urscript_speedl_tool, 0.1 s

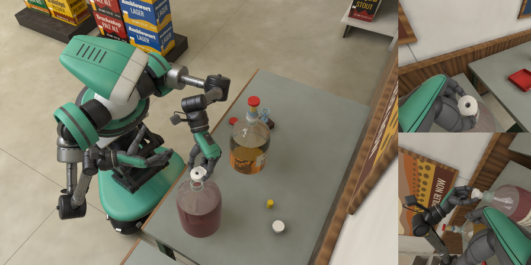R -186 875 658, 67 -17 72, 73 34 -59, 96, tips 15 -12 123, 21 106 124, 4 106 125, -13 107 122, -28 104 102. L -52 925 558, -34 85 -40, -76 1 65, 25, tips 15 -17 124, 15 -70 125, 7 -44 69, -10 -41 61, -22 -40 55. Base. Camera 1252, -4 79 62, 100 5 0

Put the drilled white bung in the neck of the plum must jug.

speedl(in_tool([0.000, 0.000, 0.000, 0.00, 0.00, 0.00]), a=5) # right
rq_move(0) # right
set_thumb([0.000, 0.000, 0.000]) # right
set_index([0.000, 0.000, 0.000]) # right
set_middle([0.000, 0.000, 0.000]) # right
set_ring([0.000, 0.000, 0.000]) # right
set_little([0.000, 0.000, 0.000]) # right
speedl(in_tool([-0.005, -0.008, 0.040, 0.00, 0.00, 0.00]), a=5) # left
rq_move(227) # left
set_thumb([0.000, 0.000, 0.000]) # left
set_index([0.000, 0.000, 0.000]) # left
set_middle([0.000, 0.000, 0.000]) # left
set_ring([0.000, 0.000, 0.000]) # left
set_little([0.000, 0.000, 0.000]) # left
set_base([0.000, 0.000, 0.00])
